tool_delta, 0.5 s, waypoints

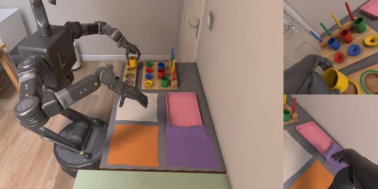R -68 679 689, 0 100 0, 99 0 12, 96, tips 15 -12 123, 21 106 124, 4 106 125, -13 107 122, -28 104 102. L -92 780 1262, 0 100 0, -99 1 -14, 46, tips 16 -14 124, 24 -76 125, 6 -75 125, -10 -43 56, -22 -42 51. Base. Camera 891, -2 67 74, 100 4 0

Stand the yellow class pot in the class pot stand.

R500500500t500500500i500500500m500500500r500500500l500500500 L503522521499500502485t501479496i499512498m500511497r500500500l501501501 B500500500
